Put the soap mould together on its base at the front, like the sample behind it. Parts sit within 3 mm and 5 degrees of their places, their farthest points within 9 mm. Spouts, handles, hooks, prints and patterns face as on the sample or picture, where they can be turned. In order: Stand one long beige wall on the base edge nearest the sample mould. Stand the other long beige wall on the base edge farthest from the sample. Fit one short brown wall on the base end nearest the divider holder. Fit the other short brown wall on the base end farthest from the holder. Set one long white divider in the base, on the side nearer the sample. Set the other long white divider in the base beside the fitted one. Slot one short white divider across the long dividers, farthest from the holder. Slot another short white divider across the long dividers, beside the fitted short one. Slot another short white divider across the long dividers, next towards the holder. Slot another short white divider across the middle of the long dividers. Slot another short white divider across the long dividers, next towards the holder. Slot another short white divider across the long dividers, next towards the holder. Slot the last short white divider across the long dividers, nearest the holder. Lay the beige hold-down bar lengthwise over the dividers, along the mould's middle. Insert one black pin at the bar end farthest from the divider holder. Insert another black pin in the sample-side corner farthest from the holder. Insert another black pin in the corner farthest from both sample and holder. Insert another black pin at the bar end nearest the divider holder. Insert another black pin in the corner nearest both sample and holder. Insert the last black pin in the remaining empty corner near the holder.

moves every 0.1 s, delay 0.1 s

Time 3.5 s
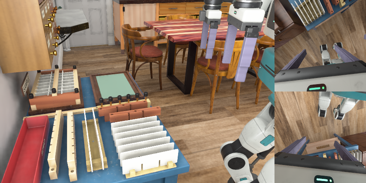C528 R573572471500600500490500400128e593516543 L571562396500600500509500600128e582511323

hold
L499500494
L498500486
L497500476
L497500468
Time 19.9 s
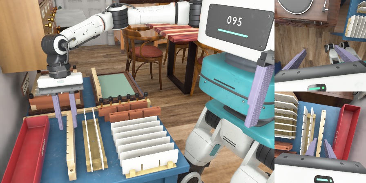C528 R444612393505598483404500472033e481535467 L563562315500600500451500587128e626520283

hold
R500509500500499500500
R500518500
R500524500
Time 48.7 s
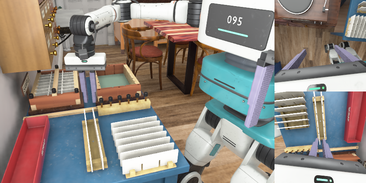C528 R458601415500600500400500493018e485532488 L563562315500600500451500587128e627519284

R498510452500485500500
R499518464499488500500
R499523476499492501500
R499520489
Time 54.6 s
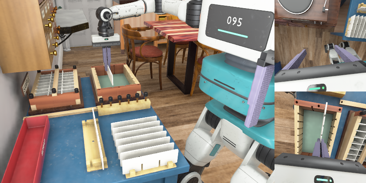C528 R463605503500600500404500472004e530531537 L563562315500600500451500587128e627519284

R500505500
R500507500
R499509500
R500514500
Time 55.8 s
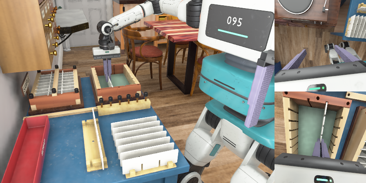C528 R462621504500600500404500472004e527531536 L563562315500600500451500587128e627519284

R500500500500500500515
hold
hold
hold
hold
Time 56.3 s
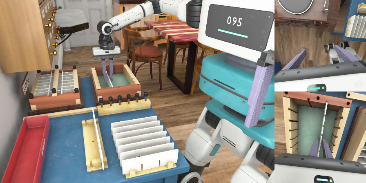C528 R462621504500600500404500472019e527531536 L563562315500600500451500587128e627519284

hold
R500490499
R500479497
R500471487
R501470475
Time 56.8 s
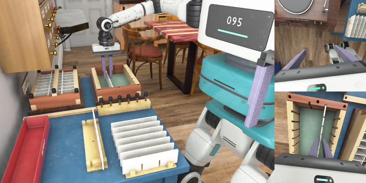C528 R462615502500600500404500472019e528531536 L563562315500600500451500587128e627519284

R500480461
R500491452
R501498448
R501500447
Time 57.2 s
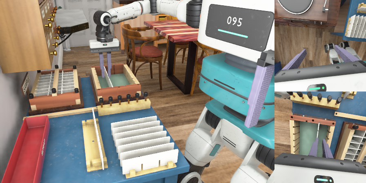C528 R463607485500600500404500472019e522531533 L563562315500600500451500587128e627519284

R500500447
R500500447e467501477
R501500447e467499474
R501500447e467499470
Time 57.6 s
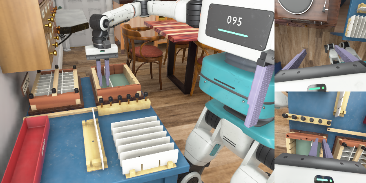C528 R464607461500600501404500472019e508532524 L563562315500600500451500587128e627519284

R500500447e469501467
R500500447e471502465
R501500448e473500463
R501500448
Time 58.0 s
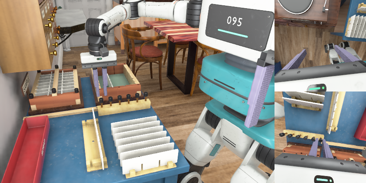C528 R465607438500600501404500472019e495532509 L563562315500600500451500587128e627519284

R500500447
R500501447
R500501448
R501502451
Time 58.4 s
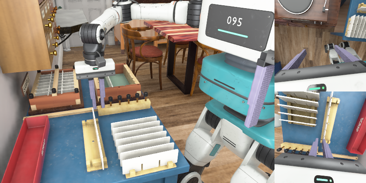C528 R465608415500600501404500472019e485533490 L563562315500600500451500587128e627519284

R501506458
R500509467
R500510480
R500509492
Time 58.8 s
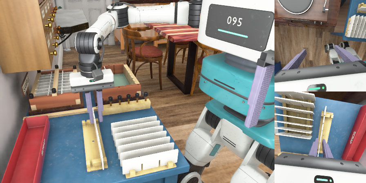C528 R466610398500600501404500472019e481535472 L563562315500600500451500587128e627519284

R500506498
hold
hold
hold
R499508501
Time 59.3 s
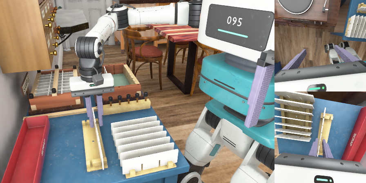C528 R466612397500600500404500472019e481536470 L563562315500600500451500587128e627519284

R499516501500500499500
R500522500
R500523500
R500518500
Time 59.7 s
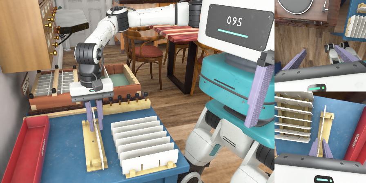C528 R466618398501600500404501472019e481539470 L563562315500600500451500587128e627519284

R500511500e500502498
R500505500e500499500
Re500500500
hold
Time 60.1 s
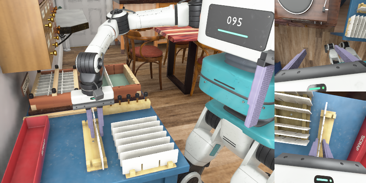C528 R466624398501600500404501472019e482541469 L563562315500600500451500587128e627519284

R500500500500500500482
hold
hold
hold
hold
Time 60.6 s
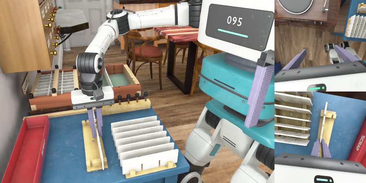C528 R466624398501600500404501472004e482541469 L563562315500600500451500587128e627519284

hold
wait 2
R500492500
R500481500
R500467500
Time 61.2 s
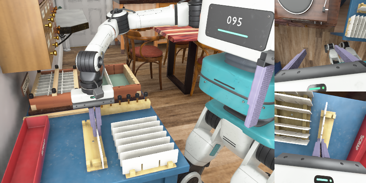C528 R466622398501600500404501471004e482540469 L563562315500600500451500587128e627519284

R500457502
R501455512
R503461524
R504475539
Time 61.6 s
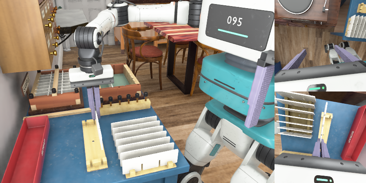C528 R466604401500600500404500472004e481533473 L563562315500600500451500587128e627519284

R505489550
R507498555
R507500555e522497550
R507501554
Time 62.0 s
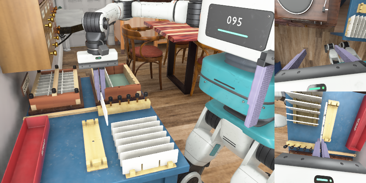C528 R468599423500600500404500471004e486530493 L563562315500600500451500587128e627519284

R506500554
R506500555501500500500
R506500555
R506500555
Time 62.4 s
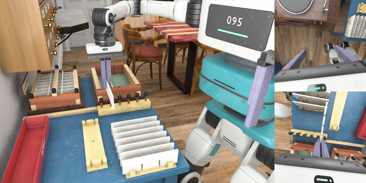C528 R470599447500600500404500471004e498530514 L563562315500600500451500587128e627519284

R506500555
R507500555
R507500555
R506500555
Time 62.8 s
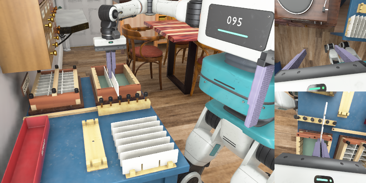C528 R472599471500600500404500471004e515531529 L563562315500600500451500587128e627519284

R506500554e541502518
R506501554e539504515 Le499501500
R506503552e536503511
R505507545e529500508
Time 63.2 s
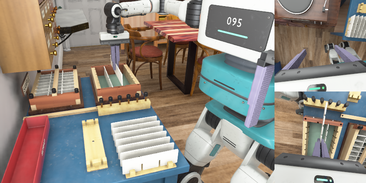C528 R475600495500600500404500471004e533532538 L563562315500600500451500587128e627520284

R504511535e521499505
R502512520e511501502
R501511509
R500506502
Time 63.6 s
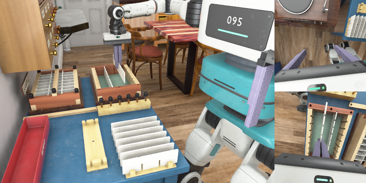C528 R476604507500600500404500471004e543532541 L563562315500600500451500587128e627519284

R500502500
hold
hold
R500502500
R500504500
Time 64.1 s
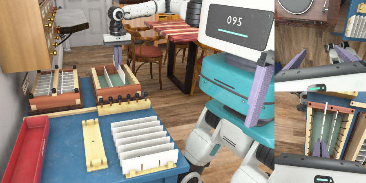C528 R476605508500600500404500471004e543532541 L563562315500600500451500587128e627519284

R500506500
R499507499
R500508500
R500510500
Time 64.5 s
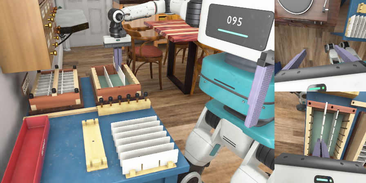C528 R476608508500600500404500471004e542532541 L563562315500600500451500587128e627519284

R500514500
R500518500
R500520500
R500519500
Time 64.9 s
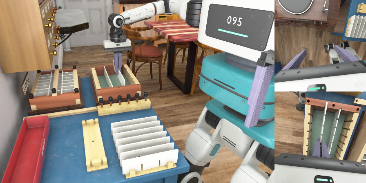C528 R476614508500600500404500471004e541531540 L563562315500600500451500587128e627519284

R500514500
R500509500
R500504500
hold
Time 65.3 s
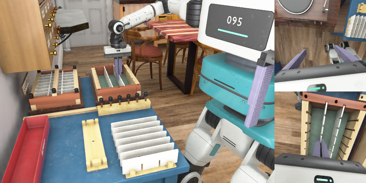C528 R476621508500600500404500472004e539531540 L563562315500600500451500587128e627519284

hold
R500500500500500500515
hold
hold
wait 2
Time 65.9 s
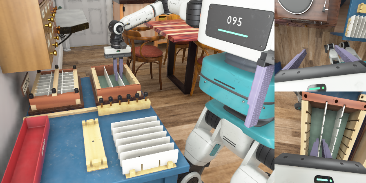C528 R476621508500600500404500472019e539531540 L563562315500600500451500587128e627519284

hold
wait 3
R500490500
R501479498500501500500e507503501
R503473485500507500500e503504501
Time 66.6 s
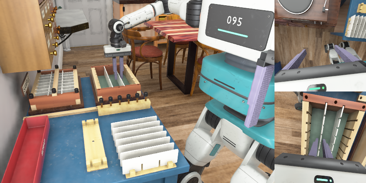C528 R476618508500600500404500472019e540531540 L563562315500600500451500587128e627519284

R506473470500514500500
R509482457500520500500
R510492450500523500500
R511498448500524499500
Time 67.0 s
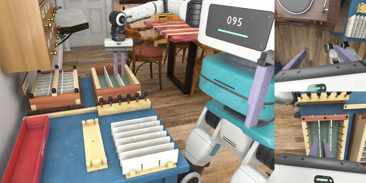C528 R479608493500600500400500494019e539532540 L563562315500600500451500587128e627520284

R511500447499525500500
R511501446499526500500
R511500447499526500500
R511500447499525500500
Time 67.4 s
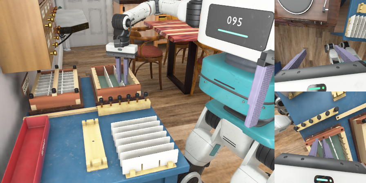C528 R484608470500600501405500531019e525531535 L563562315500600500451500587128e627519284

R511500447499525500500
R511500447499525500500e455500467
R511500447499525500500e456498462
R511499447499526500500e459497457
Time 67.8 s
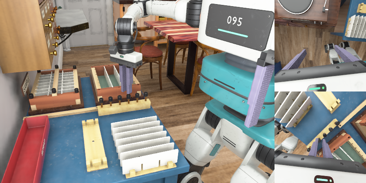C528 R490608447500600500423499563019e506532522 L563562315500600500451500587128e627519284

R511500447499526499500
R511501448499525500500
R511502450500524500500
R509503456499521500500
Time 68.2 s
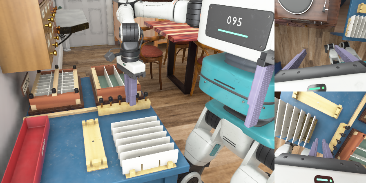C528 R495609425500600500451499587019e490531501 L563562315500600500451500587128e627519284

R507506465499517500500
R504508479499510500500
R502509490499505500500
hold
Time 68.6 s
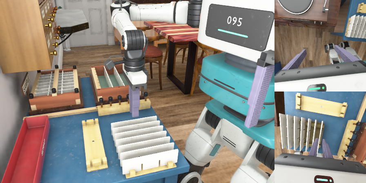C528 R498611412500600500471500596019e484534485 L563562315500600500451500587128e627519284

R500502499
R500500500
hold
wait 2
R500508500
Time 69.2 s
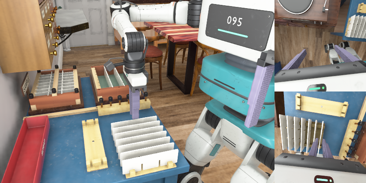C528 R498612411500600500472500596019e483535484 L563562315500600500451500587128e627519284

R500517500
R500522501e500507497
R500523500
R500518500
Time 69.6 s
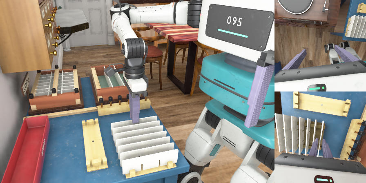C528 R498618411500600500472500596019e483537484 L563562315500600500451500587128e627520284

R500512500
hold
hold
R500500500
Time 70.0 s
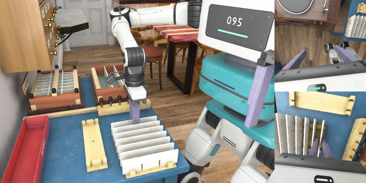C528 R498624411500600500472500596019e484539483 L563562315500600500451500587128e627520284

R500500500500500500482
hold
hold
hold
hold
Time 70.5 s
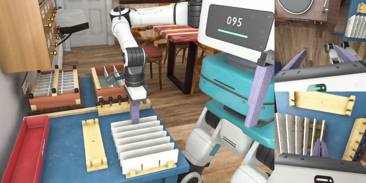C528 R498624411500600500472500596003e484539483 L563562315500600500451500587128e627520284

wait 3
R500492500
R500481500
R500467500
R499458503
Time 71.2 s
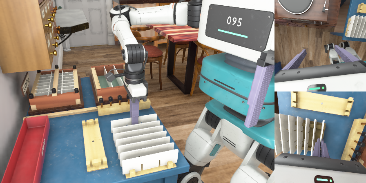C528 R498620411500600499472501596003e484538484 L563562315500600500451500587128e627520284

R496457513
R493464527
R489478541e518489541
R486491549e526494550
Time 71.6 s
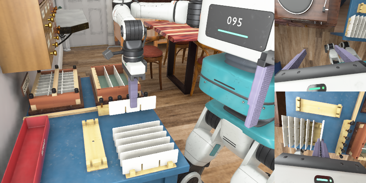C528 R497603417500600499472501596003e486530492 L563562315500600500451500587128e627520284

R485498553
R485500553
R485500553
R486501554
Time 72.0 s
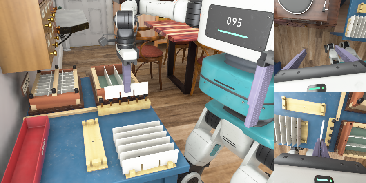C528 R490600439500600499472501596003e499530514 L563562315500600500451500587128e627520284

R485500554
R485500553
R485500553
R485500553
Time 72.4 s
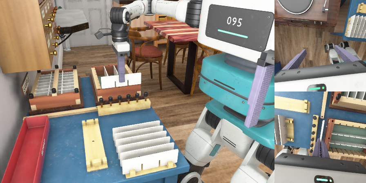C528 R483600462500600499472501596003e516531530 L563562315500600500451500587128e627520284

R485500553
R485500553
R485500553e523504508 Le500499500
R484500553e518505506
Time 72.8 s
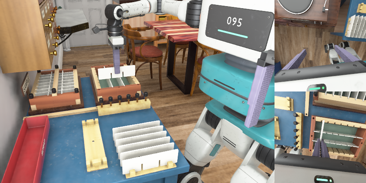C528 R476600485500600499472501596003e530531537 L563562315500600500451500587128e627520284

R484500553e514502504
R485500553e511501503
R485501552e507500502
R486502551e503499501
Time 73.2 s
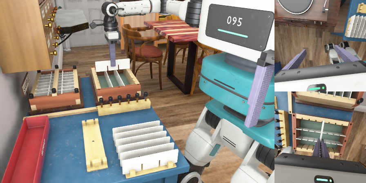C528 R468600508500600499472501596003e537533539 L563562315500600500451500587128e627519284

R487505544e498500499
R490508534
R493510520
R497510510
